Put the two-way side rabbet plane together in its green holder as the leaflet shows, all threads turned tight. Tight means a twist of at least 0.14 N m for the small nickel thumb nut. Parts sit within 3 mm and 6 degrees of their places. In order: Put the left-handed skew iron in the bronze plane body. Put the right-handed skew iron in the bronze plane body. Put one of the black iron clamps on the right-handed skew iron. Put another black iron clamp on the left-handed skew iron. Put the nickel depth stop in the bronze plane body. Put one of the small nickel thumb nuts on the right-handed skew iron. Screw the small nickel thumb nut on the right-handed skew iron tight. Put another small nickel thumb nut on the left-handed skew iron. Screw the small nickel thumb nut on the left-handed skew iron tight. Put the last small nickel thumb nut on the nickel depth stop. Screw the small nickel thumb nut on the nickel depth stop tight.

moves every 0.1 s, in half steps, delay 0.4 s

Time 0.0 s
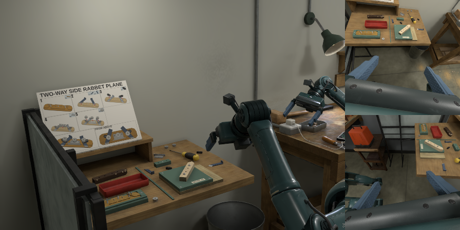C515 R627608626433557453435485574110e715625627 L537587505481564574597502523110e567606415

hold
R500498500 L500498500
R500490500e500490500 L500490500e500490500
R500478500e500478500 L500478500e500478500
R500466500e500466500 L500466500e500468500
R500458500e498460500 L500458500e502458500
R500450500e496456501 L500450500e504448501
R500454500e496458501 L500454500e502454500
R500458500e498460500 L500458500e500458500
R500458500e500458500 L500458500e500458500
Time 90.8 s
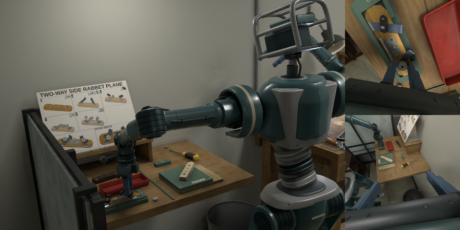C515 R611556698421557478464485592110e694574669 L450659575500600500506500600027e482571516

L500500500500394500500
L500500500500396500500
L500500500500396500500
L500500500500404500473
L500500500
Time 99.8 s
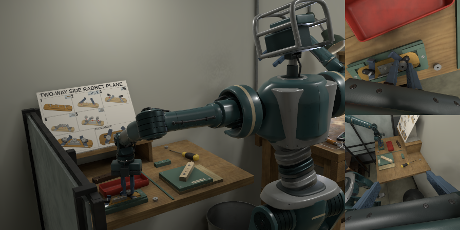C515 R611556698421557478464485592110e694574669 L450659575500600500599500485020e482572515

L502500502500612498500
L502500502500612500500
L502500500500612500500
L502500500500612498500
L502498500500612498500
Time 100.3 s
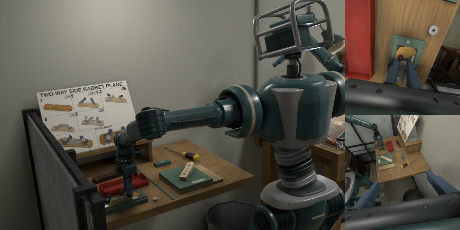C515 R611556698421557478464485592110e694574668 L450659575500600500537500407020e482572516

L502498500500604498500
L502498500500566500500
hold
hold
hold
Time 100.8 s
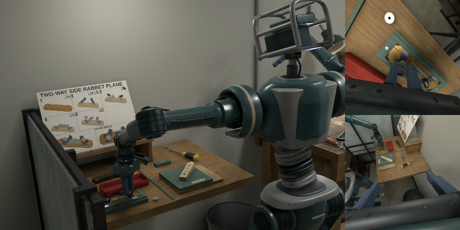C515 R611556698421557478464485592110e694574668 L450659575500600500440500420020e482571516

L502498500498456500510e500506498
L502498500498412500508
L502498500500392500500
L500500498500390500500
L500502500500392500500
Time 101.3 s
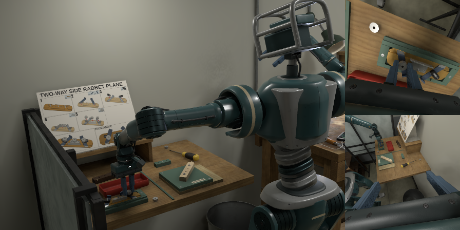C515 R611556698421557478464485592110e694574668 L450659575500600500419500441020e482571516

L500500500500390500500
L500500500500392500500
L498500500500392500500
L498500500500392500500
L500500500498392500500e500504498
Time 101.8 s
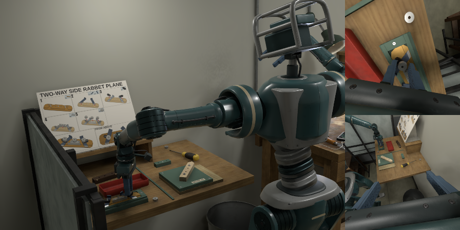C515 R611556698421557478464485592110e694574668 L450659575500600500498500400028e482572516

L500500500498394500500
L500500502500394502500
L500500500500390502500
L500500498500392500500
L500500500500390500500
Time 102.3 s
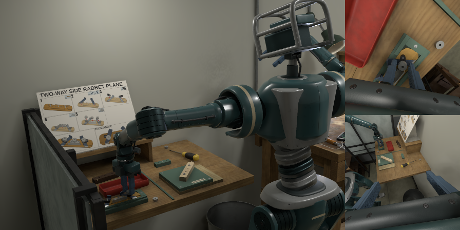C515 R611556698421557478464485592110e694574669 L450659575500600500583500444028e482572516

L500500500500392500500
L500500500500392500500e500506498
L500500500498390500500
L500500500498392500500
L500500500500392500500
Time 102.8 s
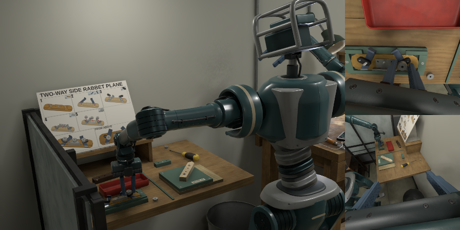C515 R611556698421557478464485592110e694574668 L450659575500600500592500540028e482571516

L500500500500392502500
L500500500500402500472
L500500500500446500500
L500500500500500500500
L500500500500554500500
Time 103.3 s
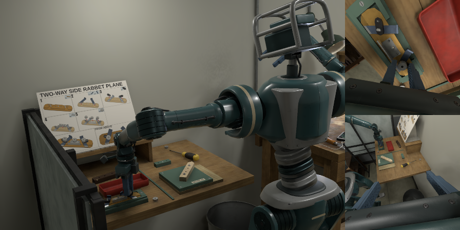C515 R611556698421557478464485592110e694574668 L450659575500600500516500599028e482572516

L500500500500592500500
L500500500500608500500
L500500500500610500500
L500500500500608500500
L500500500500608500500e500506498
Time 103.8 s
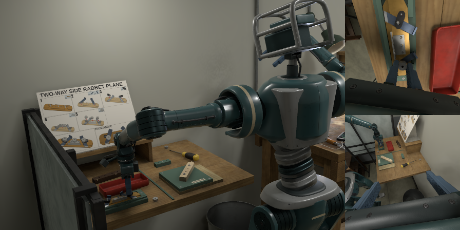C515 R611556698421557478464485592110e694574669 L450659575500600500489500599019e482572516

L500500502500610500500
L500500502500608498500
L500500502500608498500
L502500502500610498500
L502500500502610498500
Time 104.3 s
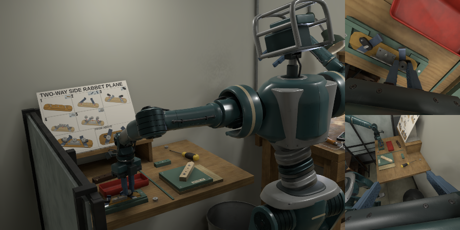C515 R611556698421557478464485592110e694574669 L450659575500600500578500563019e482572516

L502500500502610498500
L502500502500610498500
L502500502500608498500
L502500502500608498500
L502500500500612498500e500504498
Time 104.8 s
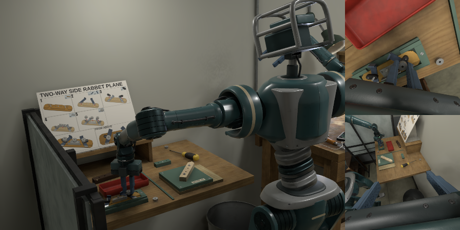C515 R611556698421557478464485592110e694574669 L450659575500600500595500469019e482572516

L502500500500612498500
L500498500500604500500
L498500500500566500500
L498500502500526500500
hold
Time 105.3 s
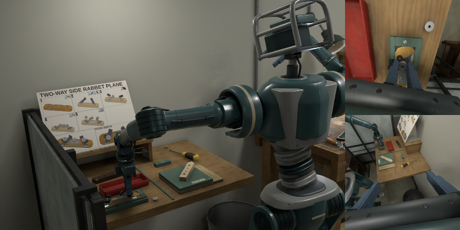C515 R611556698421557478464485592110e694574669 L450659575500600500525500403020e482572516

hold
L500500502500502500510
L500500502500502500509
hold
hold
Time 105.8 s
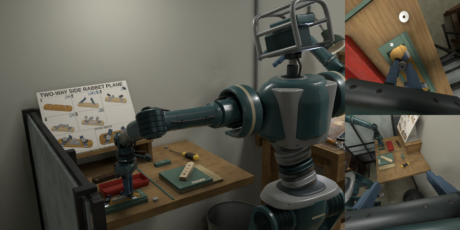C515 R611556698421557478464485592110e694574668 L450659575500600500477500403020e482572516

L500500498
hold
hold
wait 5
L503480504502498500500
L506460513502494502506
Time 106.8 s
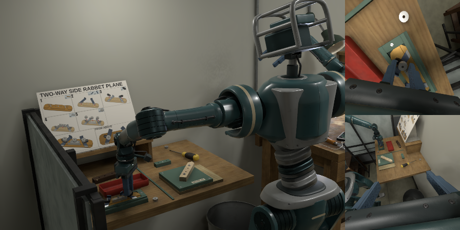C515 R611556698421557478464485592110e694574668 L450659575500600500476500403029e482572516

L519460539509478504500
L535472569515460505500
L545484589519448505500
L551492598521444504500
L554494604525440502500
L552494602526440499500
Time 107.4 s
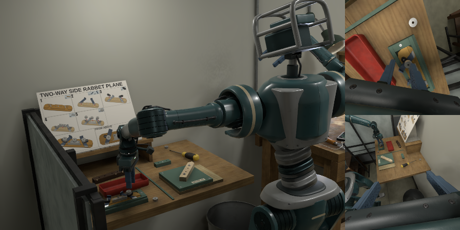C515 R611556698421557478464485592110e694574668 L453653581498600504487504401035e483571514

L550494605528440497500
L548494605528442495500
L544496606527444493500
L540496608529446491500e483538574
L533498610530448488500e488536577
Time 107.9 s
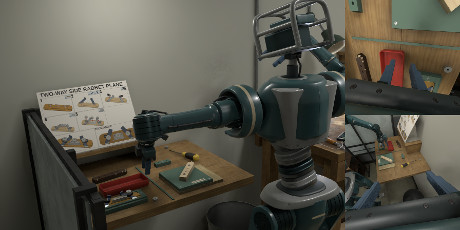C515 R611556698421557478464485592110e694574668 L467650608489597522538525411035e479576522

L529500611530450488500e493538583
L527504611530450486500
L523502614530452484500
L519504614529456482500
L515506611529458482500
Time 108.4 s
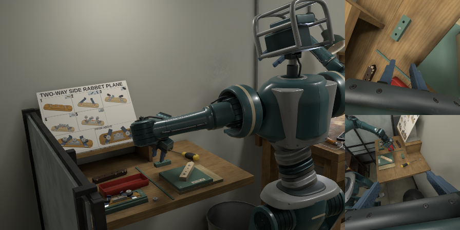C515 R611556698421557478464485592110e694574668 L477649637481590539577538448035e474587540

L513508614529458482500
L511508612529460482500
L511508614531462480500
L511508612532464478500
L511508612532464478500
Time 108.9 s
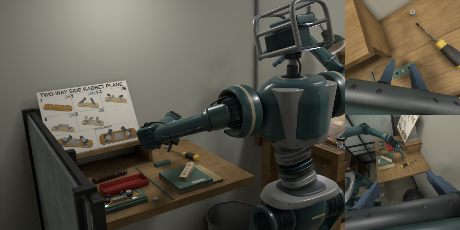C515 R611556698421557478464485592110e694574668 L483651667475581553594533494035e476599564

L510508608531466478500
L507516582523474483500
L503522550516484489500
L498516523
hold
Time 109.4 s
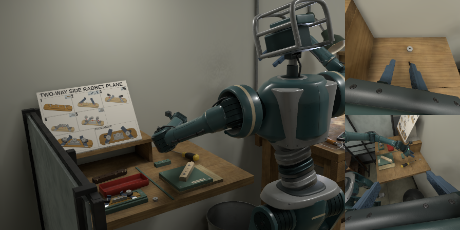C515 R611556698421557478464485592110e694574668 L486652698469570565594510533035e488610586

L498502498
L500502498500500500500
Re506492497 L498504500500500500497e504490501
L491512516
L485524531
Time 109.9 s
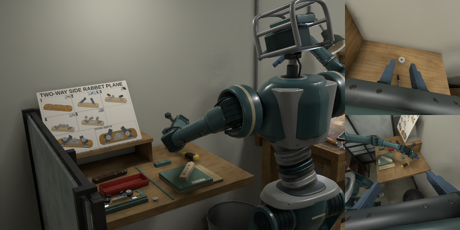C515 R611556698421557478464485592110e694574668 L487655707467565568590500543035e497614596

L483540540
L481540540
L489536527
L494530511
L498518502
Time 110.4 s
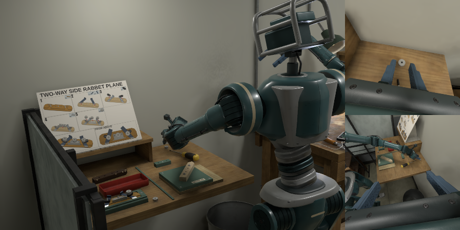C515 R611556698421557478464485592110e695573668 L484659712468565568590500543032e500612599

hold
hold
hold
L498498500
L498496500500500500468
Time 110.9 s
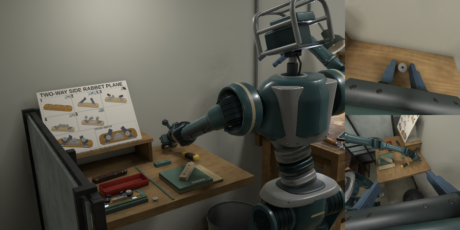C515 R611556698421557478464485592110e694573668 L482667716467565568590500543032e508612607

hold
hold
hold
L500496500
L502476498
L501454494500498498500
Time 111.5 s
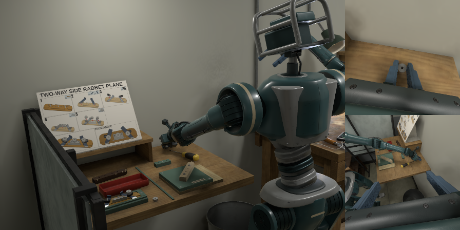C515 R611556698421557478464485592110e694573668 L482667716467565568590500543020e508612607

L501446473497490494500
L504450446494484489500
L506468413489474484500
L508482391487466482500
L510492380485462483500
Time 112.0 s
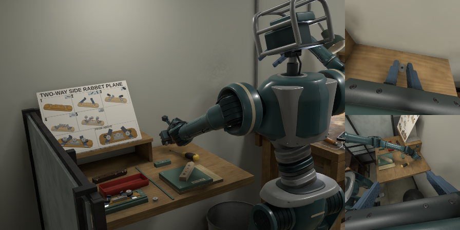C515 R611556698421557478464485592110e694573668 L482660715467566568590499544020e505611605

L510494378485460483500
L510496378485458484500
L508494379486456488500
L502494378488456490500
L495494375488454492500e472488446
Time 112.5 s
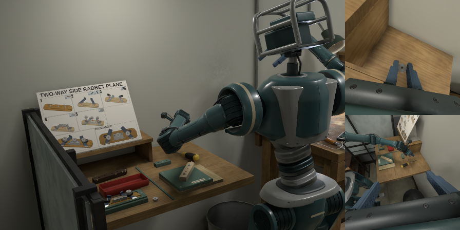C515 R611556698421557478464485592110e694573668 L485653690461577550573493567020e493613590

L487496376489454494500e462464448
L479496378487456496500e462458446
L470498382487456498500e465458443
L462500383490456502500e473464440
L452500385491458504500e477468433
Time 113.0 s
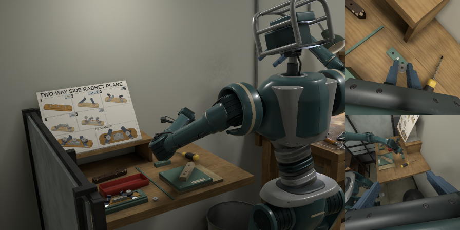C515 R611556698421557478464485592110e694573668 L485651657454585525541495591020e486613575

L447500388491460506500
L440500393493462507500
L434502398494462509500
L431502401494464509500
L430502405494466511500
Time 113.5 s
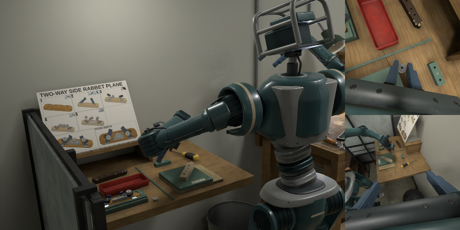C515 R611556698421557478464485592110e694573668 L476650626448586498503504600020e478603559

L428502406494468513500
L428502406495468515500
L428500406497468515500
L430500407497470517500
L430500405495472519500
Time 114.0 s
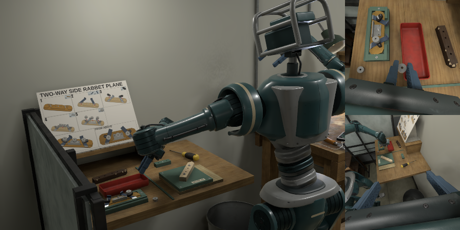C515 R611556698421557478464485592110e694573668 L458650599445580476470507595020e476594541

L432502409495472519500
L448510430497478515500
L467516455498486511500
L484512481
L495504495
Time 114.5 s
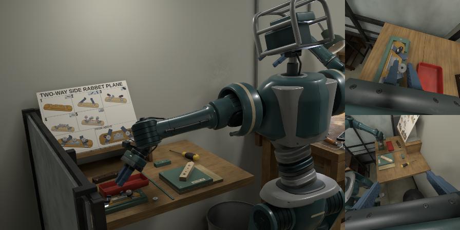C515 R611556698421557478464485592110e694573668 L438650573442570457443504582020e477584529

hold
hold
hold
hold
L500500502
hold
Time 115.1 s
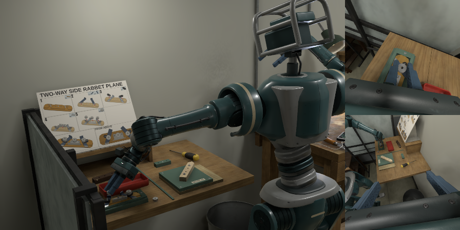C515 R611556698421557478464485592110e694573668 L432653565442566451436501577020e477582527

L500500502
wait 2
L490506492
L483512485
L487514484
L495514493
L498514498500500502500
L500514500
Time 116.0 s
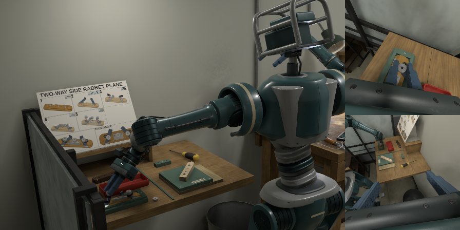C515 R611556698421557478464485592110e694573668 L431654564442566451436501577020e477582527

L500510500
hold
hold
hold
L500504500500500498510
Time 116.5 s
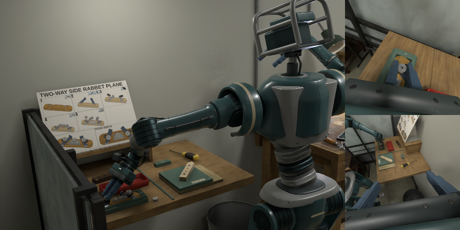C515 R611556698421557478464485592110e694573668 L430657563442565451436500577020e477583527

hold
hold
hold
hold
hold
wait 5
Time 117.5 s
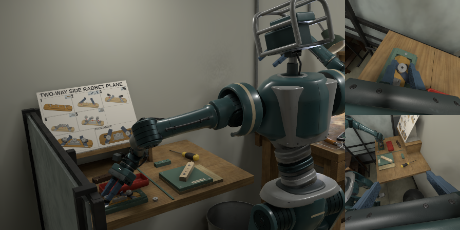C515 R611556698421557478464485592110e694573668 L430658563442566451436500577030e477583527

L500486500508496501500
L500474502518488501500
L500474500535472500500
L502482502552458496500
L502482502560446493500
L502482502557440491500
L502482502555436488500
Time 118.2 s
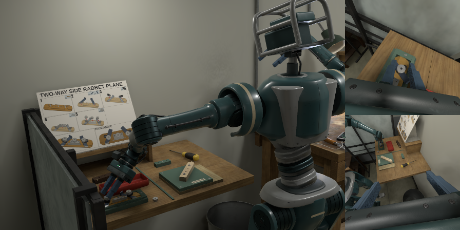C515 R611556698421557478464485592110e694573668 L430654563445570454431493572030e477580526

L505482503552434484500
L505480503547430481500
L505484503543430478500e509492484
L505502503536434475500
L503522504530440474500
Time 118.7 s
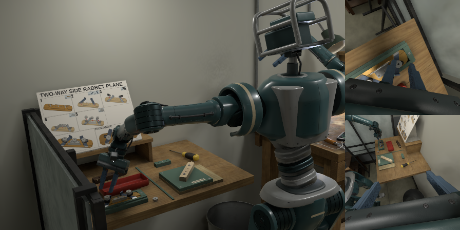C515 R611556698421557478464485592110e694573668 L430649564470592475405474517030e480568519

L503540504517462483500
L502546502507484493500
L502532500
hold
hold
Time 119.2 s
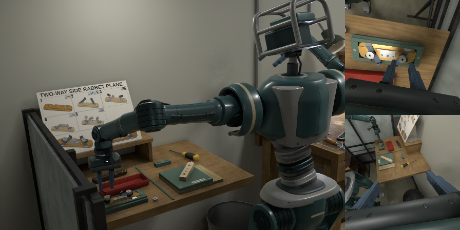C515 R611556698421557478464485592110e694573668 L431650564498600499411498455030e482566516

hold
L500506498500502500500
L500514498
L500518498498502500500
L500518500
hold
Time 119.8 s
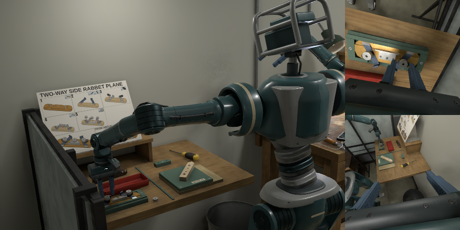C515 R611556698421557478464485592110e694573668 L431655564500600500412500452030e481569518

hold
hold
L500500500500500500470
hold
hold
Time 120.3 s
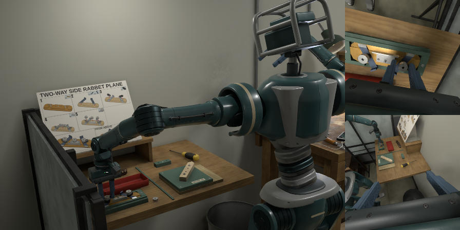C515 R611556698421557478464485592110e694573668 L431659564500600499412500453030e480570519

hold
L500500500502526500500
L500500500502570500500
L500500500500600500500
L502500502500610498500
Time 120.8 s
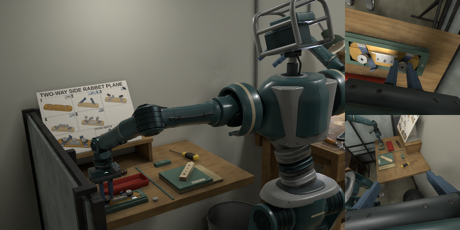C515 R611556698421557478464485592110e694573668 L431659564500600499412499453020e480570519

L502500502500612498500
L502500502502614498500
L502500502502614498500
L502500500500612498500
L502500500500614498500
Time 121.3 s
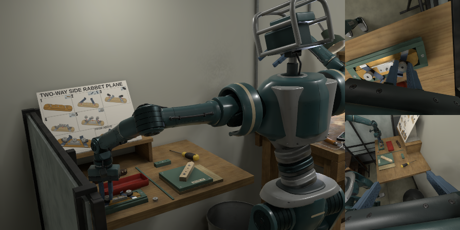C515 R611556698421557478464485592110e694573668 L431659564499600500401499515020e480570519

L502500500500614498500
L502500500500612498500
L502500500500614498500
L502500500500614498500
L502500500500612498500
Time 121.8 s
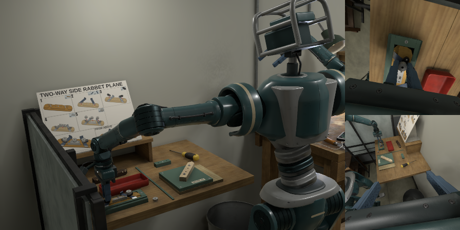C515 R611556698421557478464485592110e694573668 L431659564499600500463500593020e480570519

L502500500500614498500
L502500500500614498500
L502500500500612500500
L502500500500614500500
L502500500500612498500
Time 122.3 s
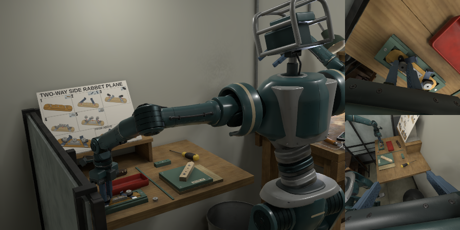C515 R611556698421557478464485592110e694573668 L431659564500600500561500579020e480570519

L502500500500612498500e499508496
L502500500502612498500
L502500500500612498500
L500500500500614498500
L500500500500614498500
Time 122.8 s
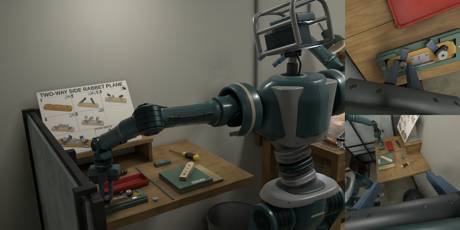C515 R611556698421557478464485592110e694573668 L431659564499600500599501487020e480570519

L500500500500612498500
L500500500500614498500
L500500500500612498500
L500500500502614500500
L500500500502588500500
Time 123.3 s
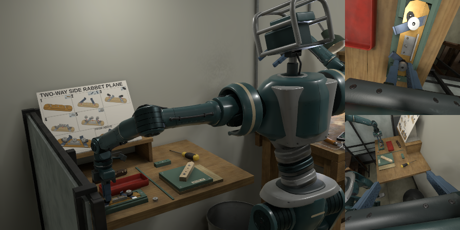C515 R611556698421557478464485592110e694573668 L431659564500600500539500408020e480571519

L500500500500544500500
hold
hold
L500500500500456500510
L500500500500412500508
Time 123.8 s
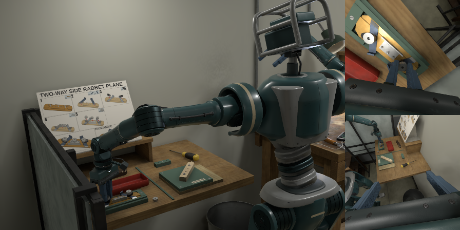C515 R611556698421557478464485592110e694573668 L431659564500600500446500416020e480570519

L500500500500394500500
L500500500500396500500
L500498500500394500500
L500498500498394500500
L500500500498394500500
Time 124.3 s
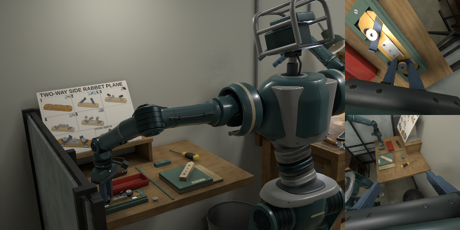C515 R611556698421557478464485592110e694573668 L431659564500600500469500405028e480570519

L500502500500394500500
L500500500500392502500
L500500500500394502500
L500500500500394500500e499506496
L500500500500394500500
